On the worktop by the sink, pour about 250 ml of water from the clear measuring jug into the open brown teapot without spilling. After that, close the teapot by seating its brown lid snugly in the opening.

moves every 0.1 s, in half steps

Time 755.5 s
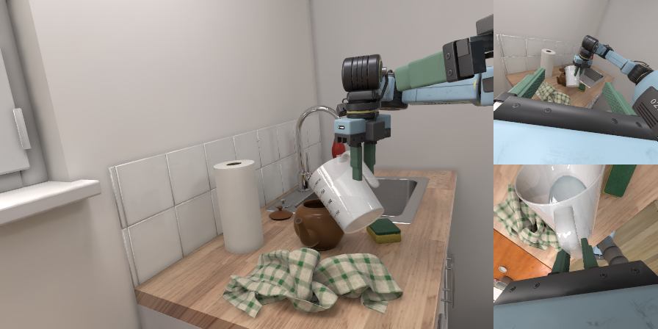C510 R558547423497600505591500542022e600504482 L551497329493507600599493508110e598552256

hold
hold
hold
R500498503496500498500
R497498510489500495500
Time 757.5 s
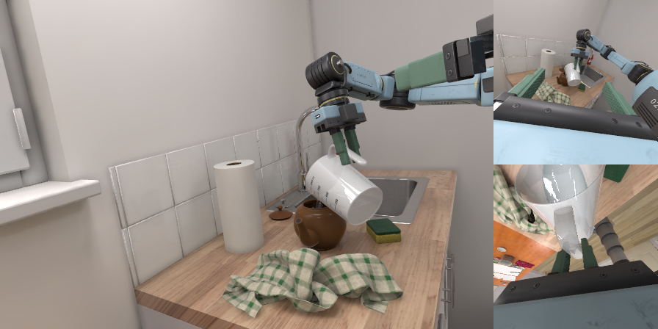C510 R555540430514595471590500543022e608505486 L551497329493507600599493508110e598552256

R501492504497500500500
R498490504496500498500
R496490505496500498500
R498492504496500498500
R499492506496500498500
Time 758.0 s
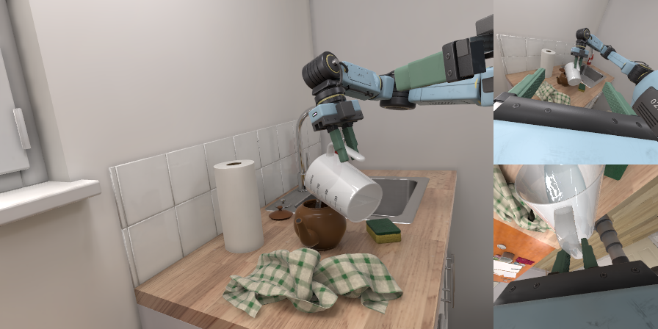C510 R555538431516593467590500543022e609505486 L551497329493507600599493508110e598552256

R499492506496500498500
R498492504496500498500
R498492504496500498500
R496492505494500499500
R496492505494500499500
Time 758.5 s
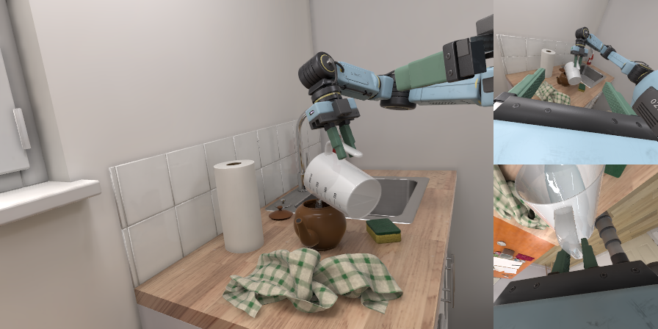C510 R554537433517591463590500543022e609505486 L551497329493507600599493508110e598552256

R499494506496500498500
R500494503498500497500
R498494504
R498494504497500500500
R500494503
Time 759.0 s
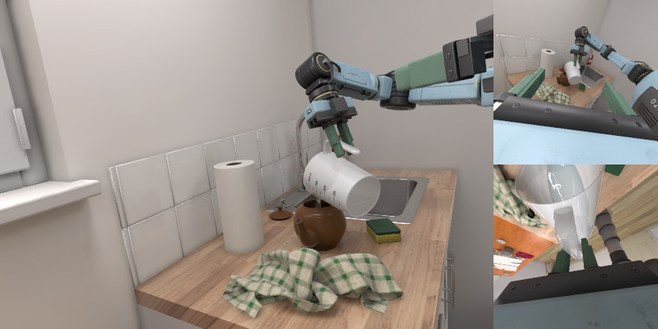C510 R554536434519590461590500543022e609505486 L551497329493507600599493508110e598552256

R500496503496500498500
hold
R502502496504500502500
R505510489512500506500
R509520481519500509500
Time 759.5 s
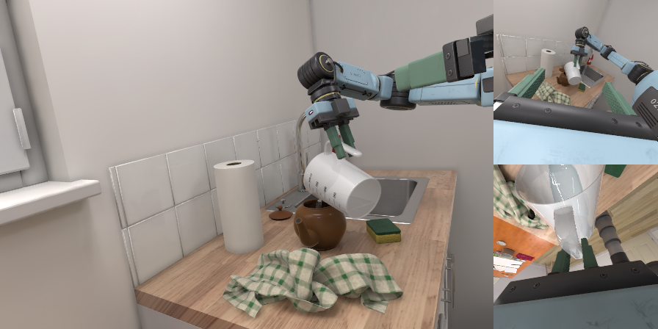C510 R554537433517592465590500543022e609505486 L551497329493507600599493508110e598552256

R511528475525500511500
R514534472529500513500
R513536473531500515500
R511534477528500514500
R509528481523500511500
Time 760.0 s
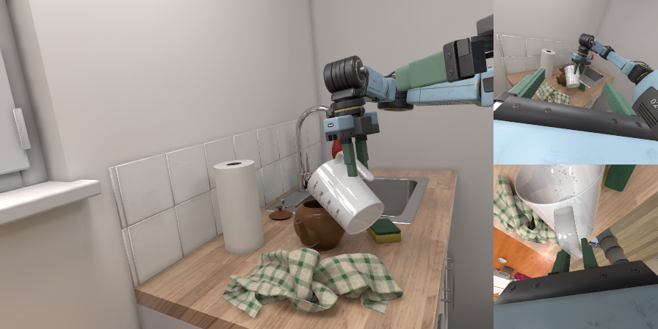C510 R558547426504599491590500543022e606505485 L551497329493507600599493508110e598552256

R506518488518500507500
R502508493511500505500
hold
R500500500503500500500
hold
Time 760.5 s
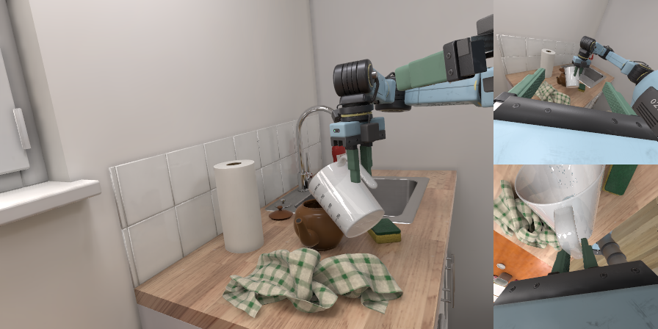C510 R558549425501600498590500543022e603506484 L551497329493507600599493508110e598552256

R500498500
hold
hold
hold
hold
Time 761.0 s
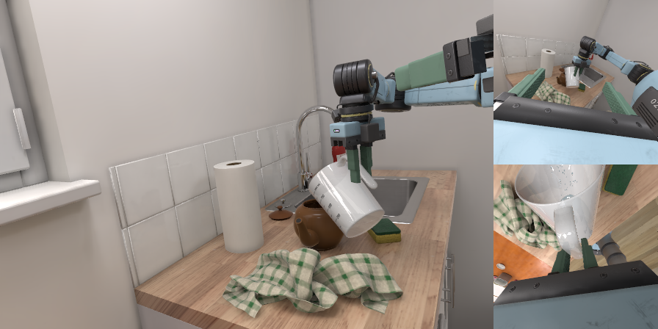C510 R558549424501600498590500543022e603506484 L551497329493507600599493508110e598552256

hold
hold
hold
hold
hold
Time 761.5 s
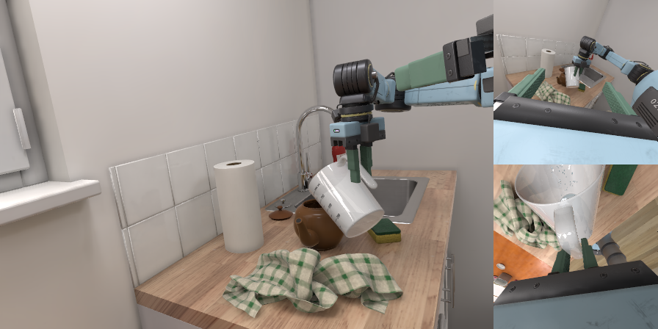C510 R558549425501600498590500543022e603506484 L551497329493507600599493508110e598552256

R502492499504498502500
R503484498508494504500e496488498
R501474494512488506500
R499464491517484510500
R495460489521480512500
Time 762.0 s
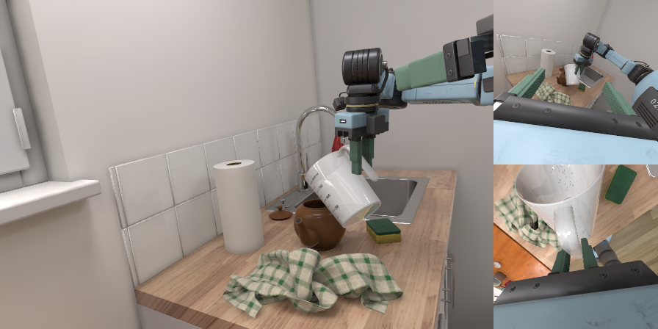C510 R558543423495600508586500552022e600503482 L551497329493507600599493508110e598552256

R487458489522476514500
R481458491522474516500e475472479
R475460493520476517500e481462481
R470466497520476517500e487456482
R463470500521476519500e489464485
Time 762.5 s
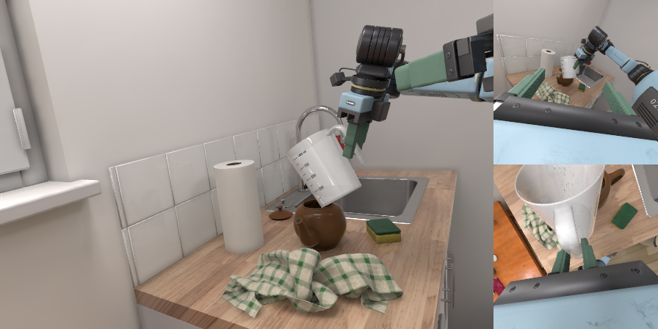C510 R551533422476594524571500571022e594495476 L551497329493507600599493508110e598551256

R455474503520476520500
R449480505518476521500
R440488509518476521500
R434494511516476523500
R426506514515476524500
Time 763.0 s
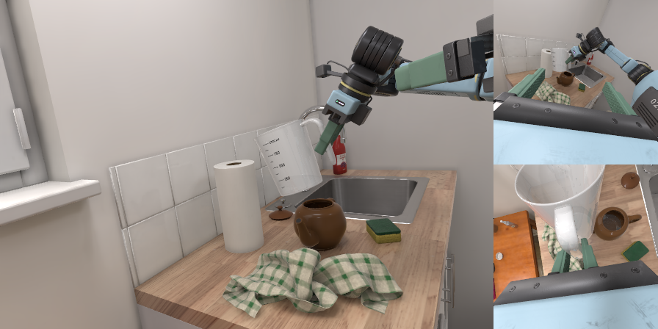C510 R537530423454584530554499584022e592493475 L551497329493507600599493508110e598552256

R420518519515476524500
R415530522513476525500
R412540525512478523500e508524511
R414550525510480520500e507522510
R417554526506480515500
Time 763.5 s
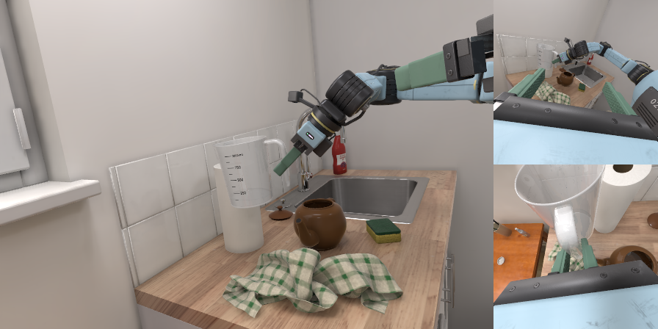C510 R512541430431568525532498595022e594500477 L551497329493507600599493508110e598552256

R419560522503484510500
R420564516501490509500
R424570511501494504500
R429574507
R436578504
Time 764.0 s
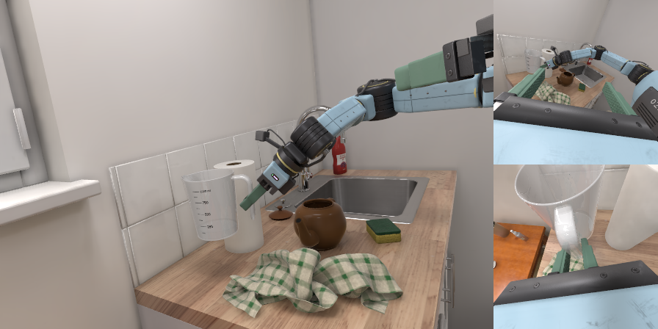C510 R491560433427565520525498597022e587508471 L551497329493507599599493508110e598552256

R448580503e465534462
R461578504e474534467
R471574504e479532471
R482562503
R491548501
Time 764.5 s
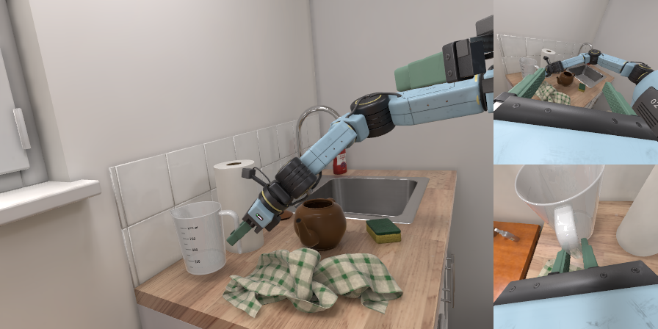C510 R482580434427565520525499597022e580516463 L551497329493507600599493508110e598552256

R497534500
R500522500
R500512500
R500506500
hold
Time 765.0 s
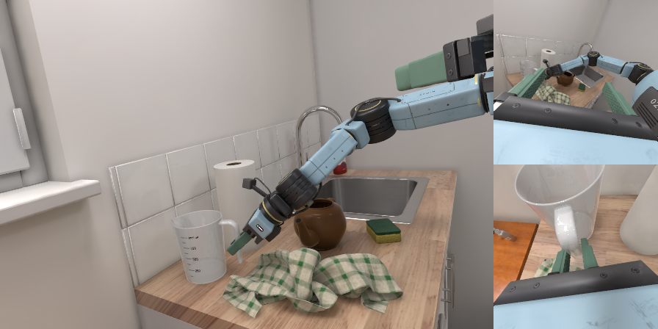C510 R482584434426565520525499597022e580520461 L551497329493507600599493508110e598552256

R501502502501500502500
hold
hold
hold
hold
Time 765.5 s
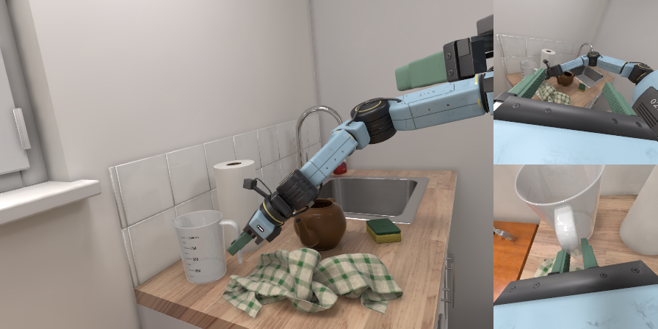C510 R482585434426564520525499597022e580520461 L551497329493507600599493508110e598552256

hold
hold
hold
hold
hold
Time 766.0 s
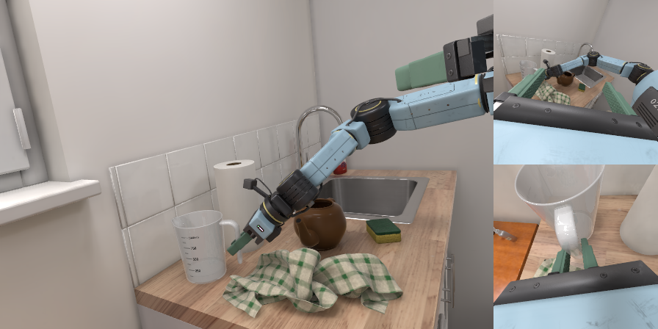C510 R482585434426564520525499597022e580520461 L551497329493507600599493508110e598552256

hold
hold
hold
hold
hold
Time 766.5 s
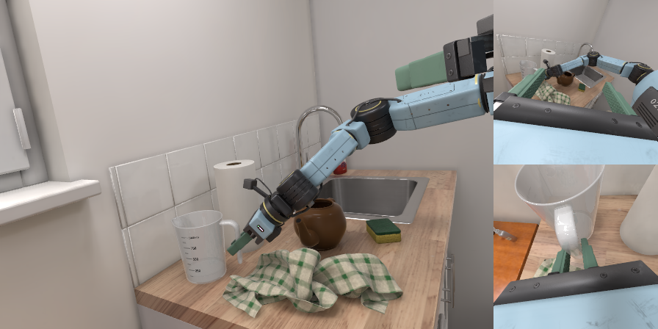C510 R482585434426564520525499597022e580520461 L551497329493507600599493508110e598552256

hold
hold
hold
hold
hold
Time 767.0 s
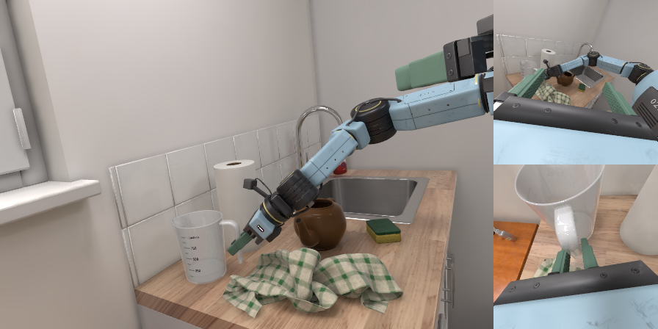C510 R482585434426564520525499597022e580520461 L551497329493507600599493508110e598552256

hold
hold
hold
hold
hold
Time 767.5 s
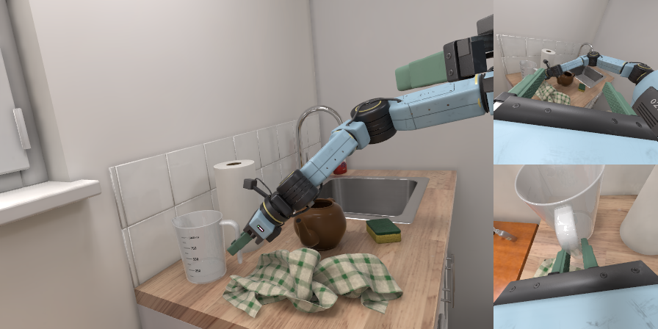C510 R482585434426564520525499597022e580520461 L551497329493507600599493508110e598552256

hold
hold
hold
hold
hold
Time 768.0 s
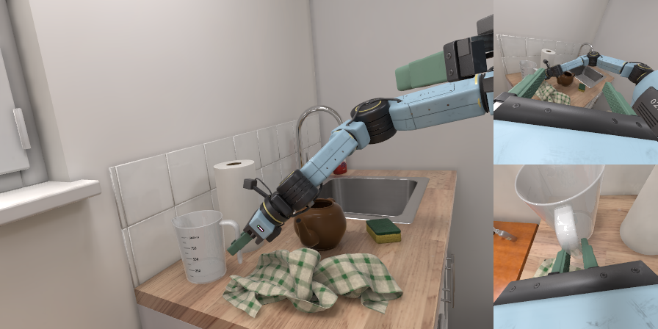C510 R482585434426564520525499597022e580520461 L551497329493507600599493508110e598552256

hold
hold
hold
hold
hold
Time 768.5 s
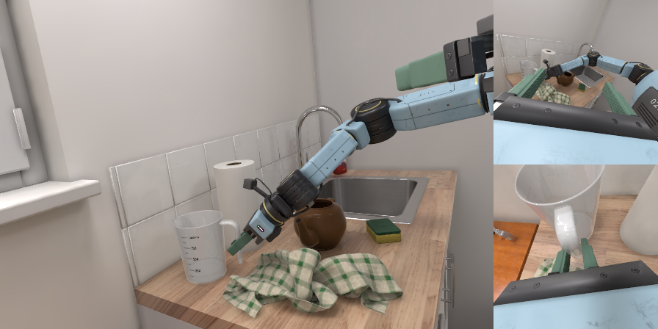C510 R482585434426564520525499597022e580520461 L551497329493507600599493508110e598552256

hold
hold
hold
R500500500500500497528
hold
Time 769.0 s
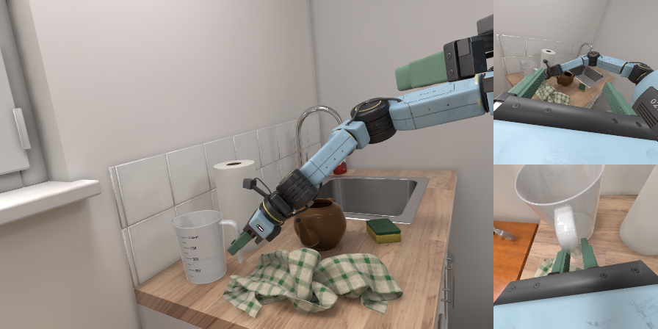C510 R482584434426564519525499597022e580520461 L551497329493507600599493508110e598552256

hold
hold
R500500500
hold
hold
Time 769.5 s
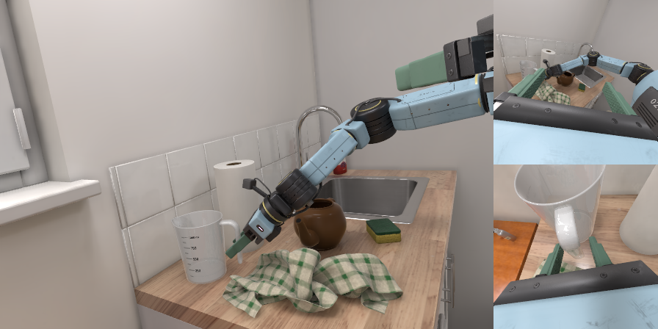C510 R482585434427565520525499597050e580520461 L551497329493507600599493508110e598552256

hold
R508492497
R519484496
R537470493
R551458492
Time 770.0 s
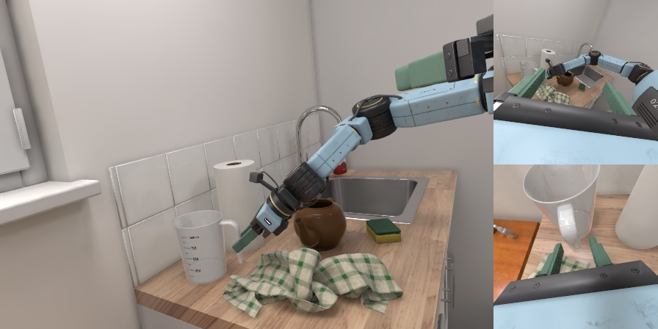C510 R488580433427565520525499597050e582518465 L551497329493507600599493508110e598552256

R560448501
R566444516501502502500e543466548
R567450538501506502500
R564458557500508500500
R557468575499510498500
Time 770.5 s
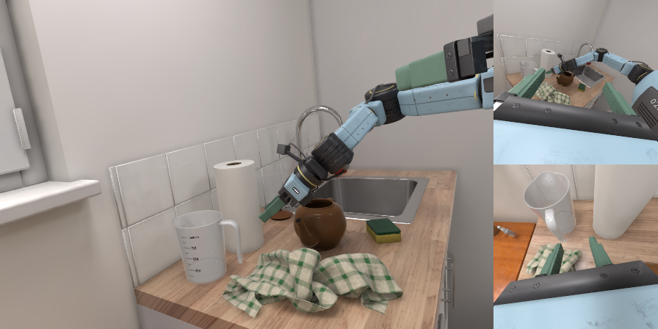C510 R504568440427564523528499596050e595511478 L551497329493507600599493508110e598552256

R548474586500514500497
R543480593500514500500
R538486596500514500500
R533490597500514500500
R529496600500514500500
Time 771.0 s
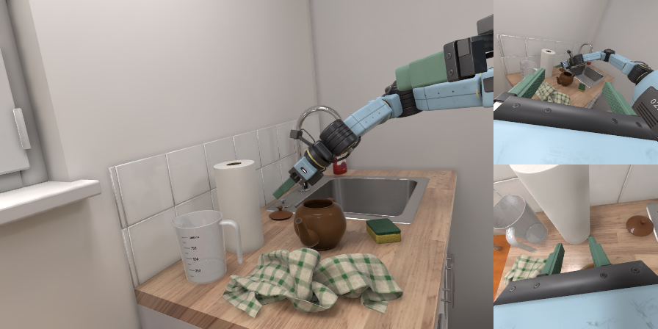C510 R515562465430564531540499591047e614509488 L551497329493507600599493508110e598552256

R523500602500514500500
R520502602500516500497
R515508603500516500500
R513514602500514500500
R509518600501514502500
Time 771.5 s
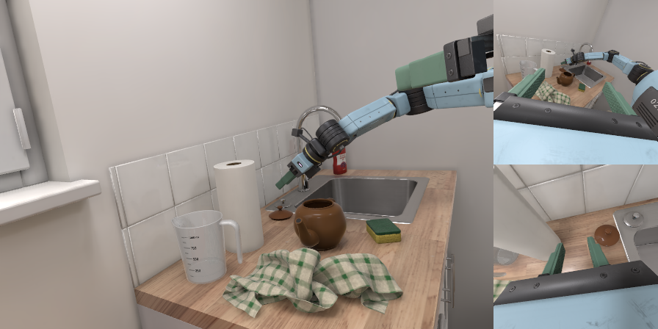C510 R520565496436564541554499584044e625509492 L551497329493507600599493508110e598552256

R505524598500514503500
R502536595500514500500
R502544588500514500500
R499550570500512500500
R499550553500512500500
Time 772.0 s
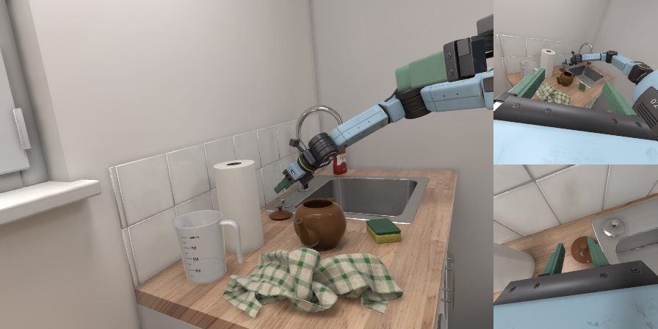C510 R521574518440564548563500578044e623511491 L551497329493507600599493508110e598552256

R498538531500508500500e474504494
R499526516500504500500
R499510506
R502506503500502500500
hold
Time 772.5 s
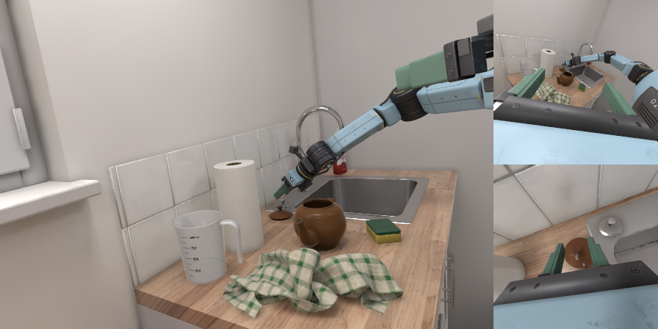C510 R521581523443564551567500575044e619512490 L551497329493507600599493508110e598552256

hold
hold
R497508500
R493518500
R488530504
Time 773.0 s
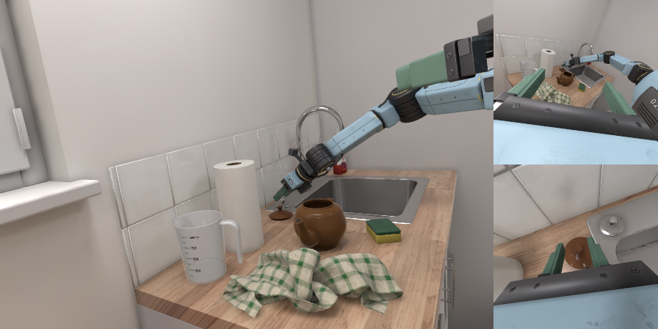C510 R519583523443564551567500575044e617512490 L551497329493507600599493508110e598552256

R488540507
R492540506
R495534504
R497522502
R498512501
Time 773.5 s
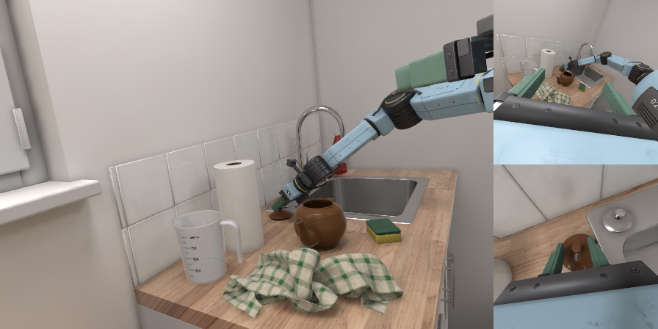C510 R518592524443564551567500575044e612516487 L551497329493507600599493508110e598552256

R499506498500498500500
R500502500
hold
hold
R500500500500500500460
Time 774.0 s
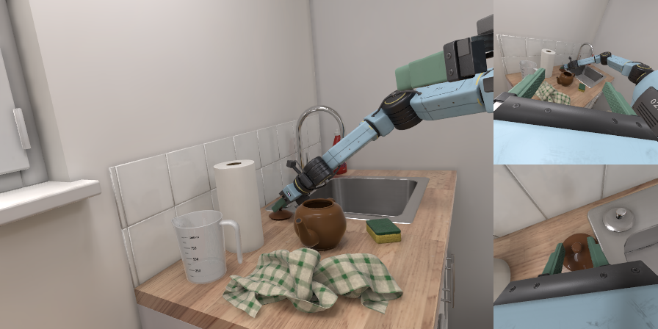C510 R517592524442564551566500575044e611517487 L551497329493507600599493508110e598552256

R500500500500500500460
R500500500500500500461
hold
hold
hold
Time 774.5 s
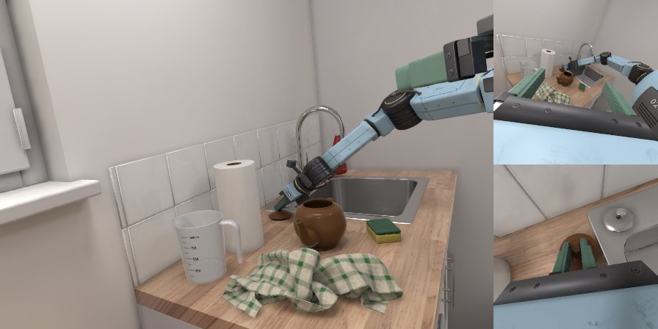C510 R517592524442564551566500575019e611517487 L551497329493507600599493508110e598552256

R500498500
R500488500
R500474497500496500500
R501452494500490500500
R504430492500486500500
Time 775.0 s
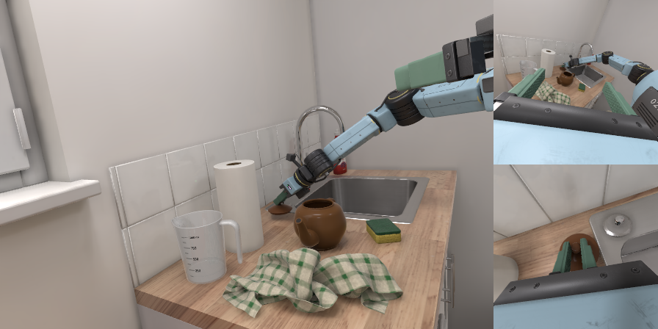C510 R518587523441564548563500577019e615514489 L551497329493507600599493508110e598552256

R508414484500478500500
R516408474501474502500
R526414461501472502500
R535428450500470500500
R544444435500470500500
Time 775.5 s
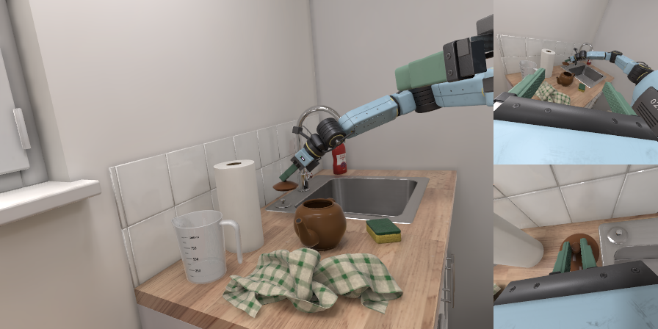C510 R525563513430564531541500591019e633508494 L551497329493507600599493508110e598552256

R552456425500470500500e580498504
R558468420500470500500e579504499
R560480419500470500500
R555488426500474500500
R546494437500478500500
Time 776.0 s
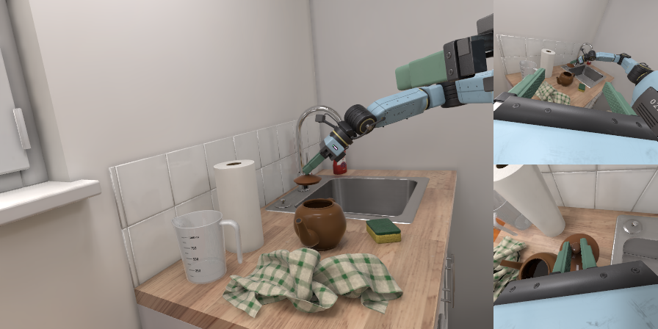C510 R540556492424564512516500599019e653508494 L551497329493507600599493508110e598552256

R531500455500482500500
R519502471500488500500
R509502486
hold
hold
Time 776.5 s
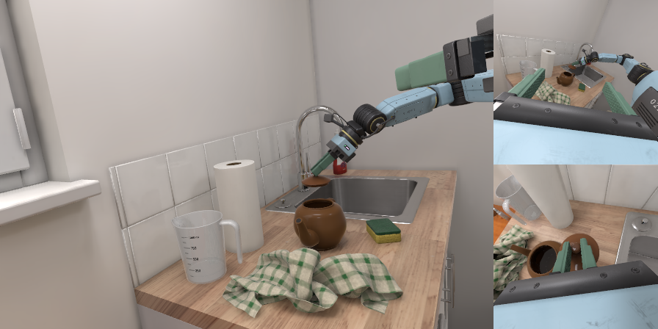C510 R544556487423564507509500600019e659507493 L551497329493507600599493508110e598552256

hold
R499500488
R496500474
R490500453
R487502438
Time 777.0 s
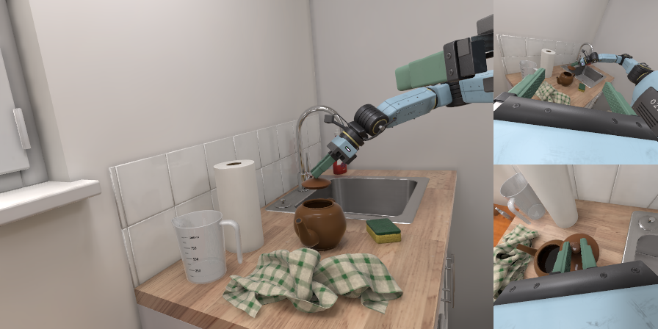C510 R542557480423564507509499600019e657508493 L551497329493507600599493508110e598552256

R487504428
R487504428
R489506441498500501500
R493510456
R495514469
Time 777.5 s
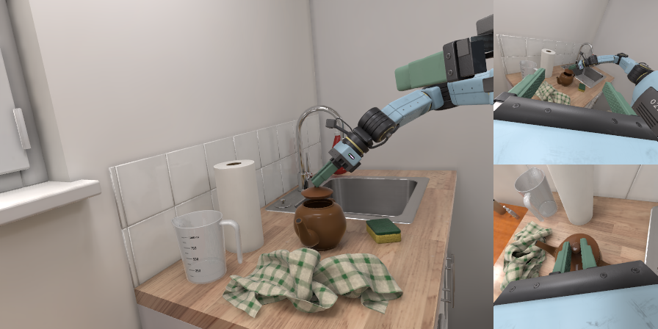C510 R539559464423564507509500600019e647509494 L551497329493507600599493508110e598552256

R497516480
R499518488
R499520496
R499520498
R500518500
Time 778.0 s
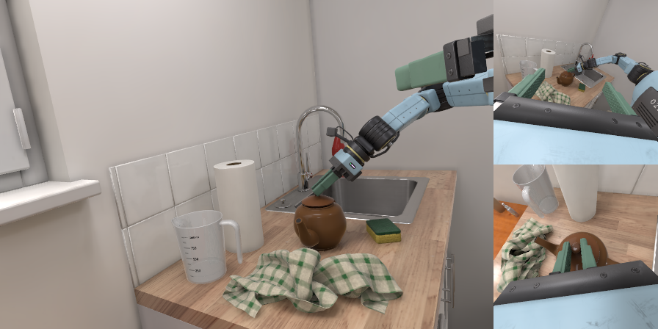C510 R539564462423563507509500600019e644509494 L551497329493507600599493508110e598552256

R500516500
R503520500
R501522502
R500520500
hold
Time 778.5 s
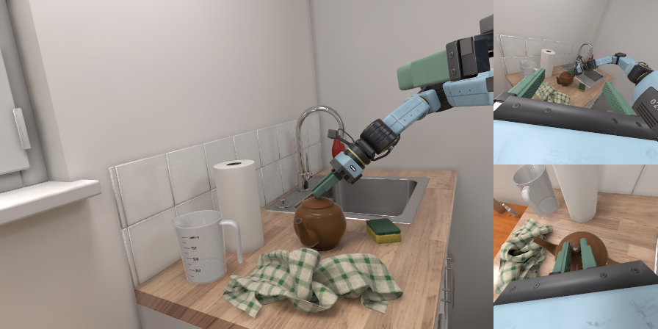C510 R539565462422562507509500600019e643509494 L551497329493507600599493508110e598552256

hold
hold
R503510500
R501504502499500496510
R501502502499500496505
